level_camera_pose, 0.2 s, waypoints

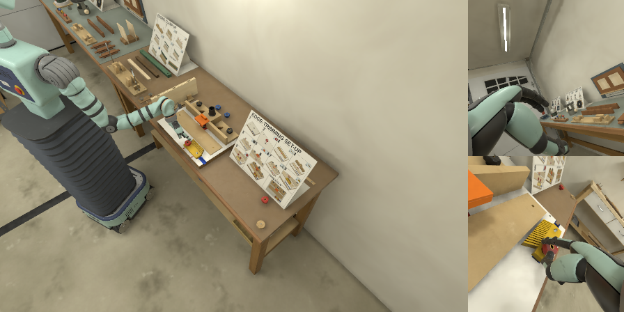R -304 1116 987, -8 99 12, 57 14 -81, 0, tips 27 65 79, 45 98 95, 5 34 54. L -1359 928 1529, 23 61 76, 26 71 -65, 60, tips 12 -3 104, 18 -76 105, 4 -76 105. Base. Camera 1182, 0 80 61, 100 0 0
R424779497492599512557514419000t500500500i500500500m500500500 L160732632523561576526571435060t500500500i500500500m500500500 B500500500

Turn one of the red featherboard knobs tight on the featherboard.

R421778504493599511553513416001i469493506m500499500 L159733632524561575527571434061m500499500 B499500499
